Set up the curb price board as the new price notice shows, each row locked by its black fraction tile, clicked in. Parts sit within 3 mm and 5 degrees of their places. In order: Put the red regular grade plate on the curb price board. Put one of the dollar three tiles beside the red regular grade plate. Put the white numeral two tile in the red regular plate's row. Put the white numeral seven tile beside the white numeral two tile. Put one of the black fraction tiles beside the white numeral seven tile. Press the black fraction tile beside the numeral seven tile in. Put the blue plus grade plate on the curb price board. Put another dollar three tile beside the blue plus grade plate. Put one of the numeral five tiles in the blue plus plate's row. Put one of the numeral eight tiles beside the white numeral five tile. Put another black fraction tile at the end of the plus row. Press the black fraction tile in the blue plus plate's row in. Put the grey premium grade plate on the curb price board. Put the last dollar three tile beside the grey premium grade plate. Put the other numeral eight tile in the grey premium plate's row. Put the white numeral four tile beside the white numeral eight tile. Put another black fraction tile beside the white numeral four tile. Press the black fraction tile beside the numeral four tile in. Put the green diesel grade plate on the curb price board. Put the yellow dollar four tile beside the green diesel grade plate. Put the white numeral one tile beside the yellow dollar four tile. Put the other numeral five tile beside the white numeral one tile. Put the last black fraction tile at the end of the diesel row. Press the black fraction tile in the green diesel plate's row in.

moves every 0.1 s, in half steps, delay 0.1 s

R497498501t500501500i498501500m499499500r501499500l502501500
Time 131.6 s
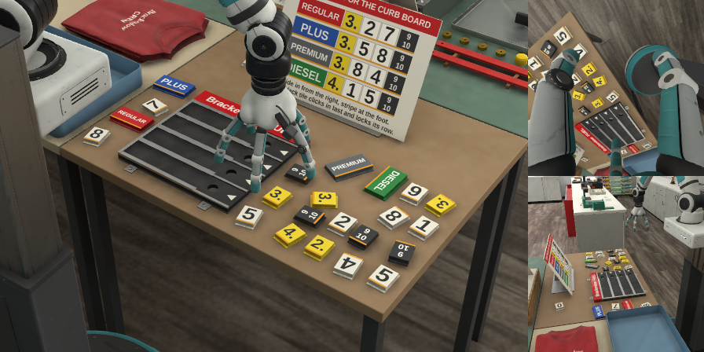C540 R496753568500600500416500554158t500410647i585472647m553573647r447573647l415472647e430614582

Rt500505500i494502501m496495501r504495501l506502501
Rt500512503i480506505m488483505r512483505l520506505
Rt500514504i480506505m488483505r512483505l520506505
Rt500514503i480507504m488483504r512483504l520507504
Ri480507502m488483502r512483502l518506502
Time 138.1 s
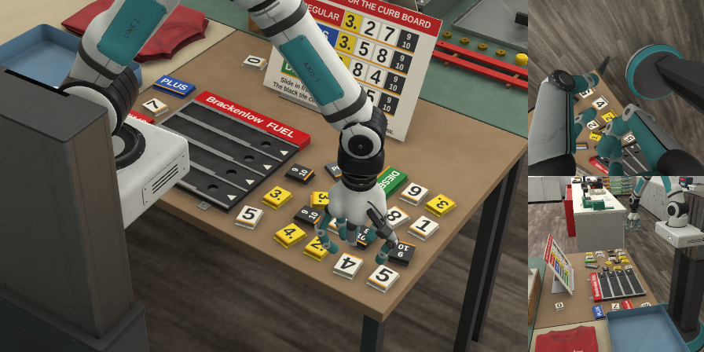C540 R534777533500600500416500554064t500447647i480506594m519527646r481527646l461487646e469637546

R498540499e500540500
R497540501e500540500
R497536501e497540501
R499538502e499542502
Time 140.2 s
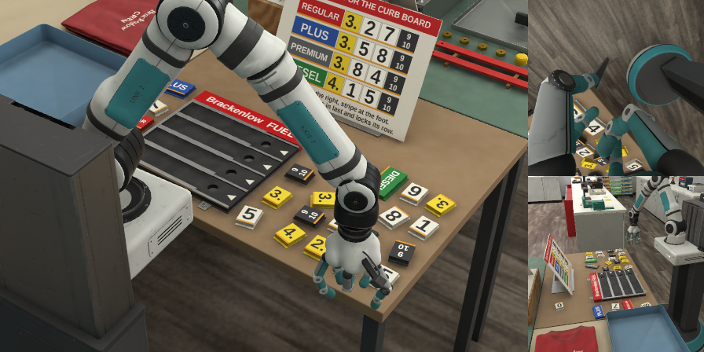C540 R534805533500600500416500554064t500447647i480506594m519527646r481527646l468490648e468666547

Rl517505492
Rl515505492
Rl514504491
Rl513504492
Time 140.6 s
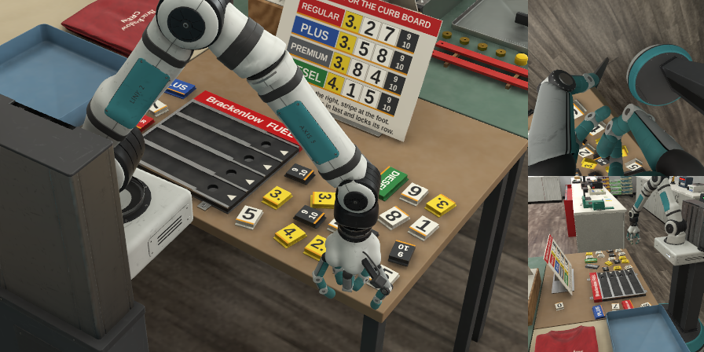C540 R534805533500600500416500554064t500447647i480506594m519527646r481527646l489496637e468666547

Rl511504493
Rl511504493
Rl510503493
Rl510503493
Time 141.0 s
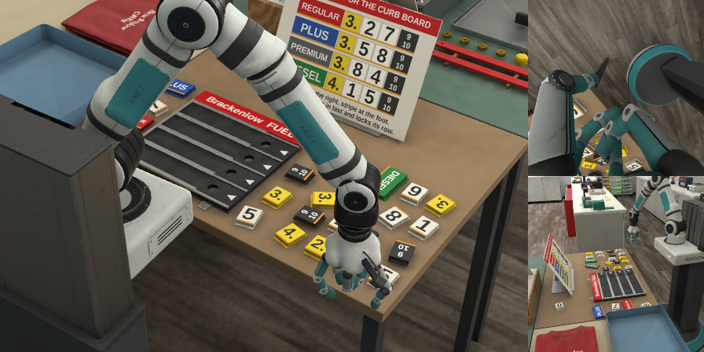C540 R534805533500600500416500554064t500447647i480506594m519527646r481527646l503501629e468666547

R498498504l510503492
R493498510500502500500l508503493
R484498521500506500500
R466496548500514500500
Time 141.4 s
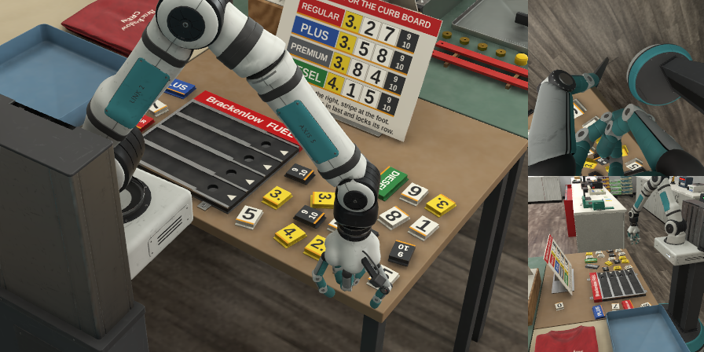C540 R534805534500600500416500554064t500447647i480506593m519527646r481527646l512504622e468666547

R446494573500520500500
R432494593500526500500
R427494602500528500500
R425494605500528500500
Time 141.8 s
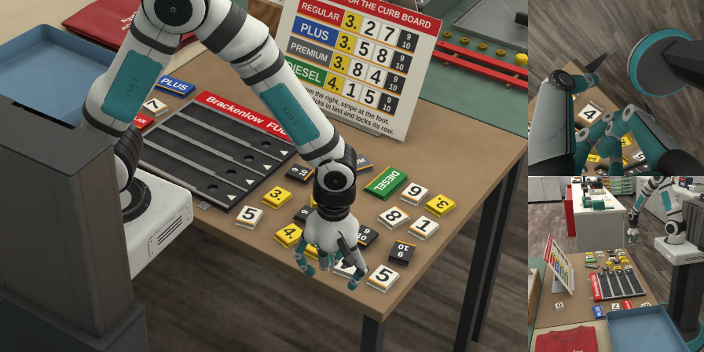C540 R523804548500600500425500566064t500447647i480507593m519527646r481527646l513504621e461662553

R425494605502530501500
R431494606502530501500
R439496608502530501500
R446498614502528501500
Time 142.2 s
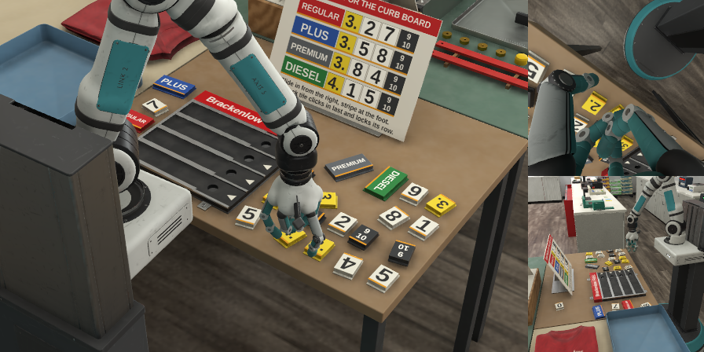C540 R506803574500600499443501582064t500447647i480507593m519527646r481527646l513504621e448657562

R448498617502528501500
R441498618502530501500
R432498618502530501500
R420500612502530501500
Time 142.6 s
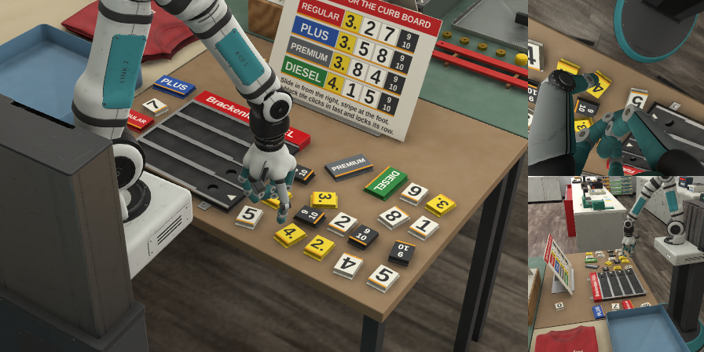C540 R494803600501600498463502593064t500447647i480507593m519527646r481527646l513504621e444657570

R411502602504530502500
R406502591504530502500
R405502584501528503500
R413504590501528503500
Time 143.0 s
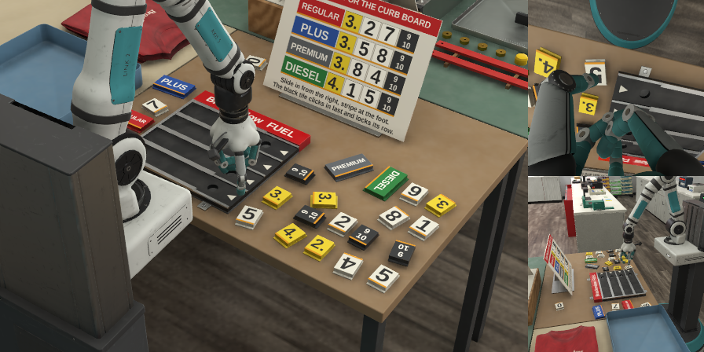C540 R474803621501600498485502599064t500447647i480507593m519527646r481527646l513504621e438657576

R422506599504530502500
R428506605504530502500
R427506606501530503500
R427506606501530503500
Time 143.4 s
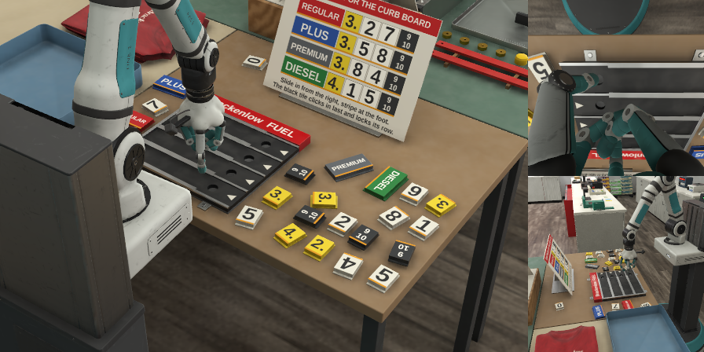C540 R459804640501600498504501600064t500447647i480507593m519527646r481527646l513504621e436660585

R427508606502528501500
R428508605502528501500
R428510605502530501500
R428510605502530501500
